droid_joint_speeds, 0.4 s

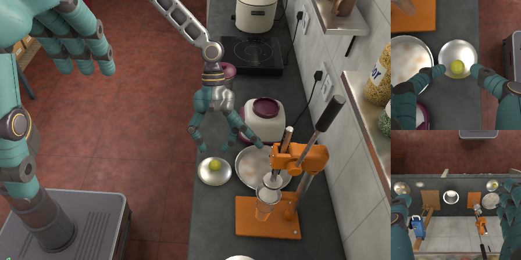R joints 1 8 1 104 -22 69 -81, 575 -309 721, 0 0 -100, 0 100 0, 202, tips 0 -119 232, 37 116 235, 0 116 235, -37 116 235. L joints 37 86 39 64 -43 42 0, 805 126 115, 7 -52 -85, -100 1 -9, 55, tips 0 47 232, 37 -164 207, 0 -35 234, -37 -159 211. Torso joints 428. Camera 794 -601 1024, -6 66 -75, 100 7 -1

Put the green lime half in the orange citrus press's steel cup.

[0.00, 0.00, 0.00, 0.00, 0.00, 0.00, 0.00, 0.00, 0.000, 0.000, 0.000, 0.000, 0.000, 0.000, 0.000, 0.000, 0.000, 0.000, 0.000, 0.000, -0.02, 0.09, -0.01, -0.10, 0.01, -0.01, -0.05, 0.76, 0.000, -0.006, -0.003, 0.000, 0.008, 0.004, 0.000, 0.012, -0.003, 0.000, 0.004, 0.003, 0.000]
